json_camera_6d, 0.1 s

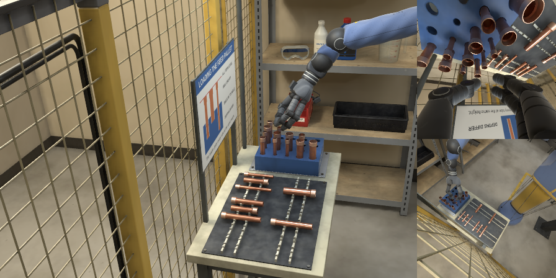R 264 -63 1786, -55 82 17, 17 31 -94, 22, tips 0 -23 176, 15 22 178, -15 22 178. Base. Camera 976, -7 -89 -46
{"arm": {"position": [0.264, -0.063, 1.786], "rotation": [0.818, 0.486, 0.308, 0.171, 0.306, -0.937], "gripper": 0.022, "thumb": [0.000, -0.023, 0.176], "index": [0.015, 0.022, 0.178], "middle": [-0.015, 0.022, 0.178]}, "base": [0.000, 0.000, 0.000]}

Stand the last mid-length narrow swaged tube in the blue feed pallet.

{"arm": {"position": [0.249, -0.049, 1.769], "rotation": [0.715, 0.174, 0.677, 0.537, 0.482, -0.692], "gripper": 0.022, "thumb": [0.000, -0.022, 0.176], "index": [0.015, 0.021, 0.178], "middle": [-0.015, 0.022, 0.178]}, "base": [0.000, 0.000, 0.000]}
